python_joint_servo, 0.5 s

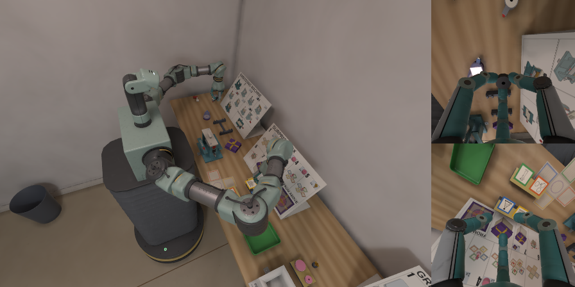R joints 118 58 -112 105 -110 108 100, 462 -338 221, 0 0 -100, 0 100 0, 44, tips 0 -30 146, 26 15 147, -26 15 147. L joints 86 52 -81 65 -133 114 -1, 572 452 124, 0 0 -100, 92 40 0, 19, tips 0 18 145, 15 -9 145, -14 -9 145. Torso joints 387. Base. Camera 40 -667 1008, 29 60 -75, 92 -39 4
right.servo_j([2.068, 1.008, -1.947, 1.831, -1.918, 1.889, 1.738])
right.gripper.move(0.044)
right.move_thumb(0.000, -0.030, 0.146)
right.move_index(0.026, 0.015, 0.147)
right.move_middle(-0.026, 0.015, 0.147)
left.servo_j([1.494, 0.902, -1.417, 1.137, -2.318, 1.998, -0.018])
left.gripper.move(0.019)
left.move_thumb(0.000, 0.018, 0.145)
left.move_index(0.015, -0.009, 0.145)
left.move_middle(-0.014, -0.009, 0.145)
torso.move(0.387)
base.move(0.000, 0.000, 0.000)

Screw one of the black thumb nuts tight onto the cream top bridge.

left.servo_j([1.519, 0.912, -1.419, 1.177, -2.324, 2.034, 0.023])
left.gripper.move(0.020)
left.move_thumb(0.000, -0.010, 0.127)
left.move_index(-0.018, 0.011, 0.117)
left.move_middle(0.019, 0.011, 0.117)
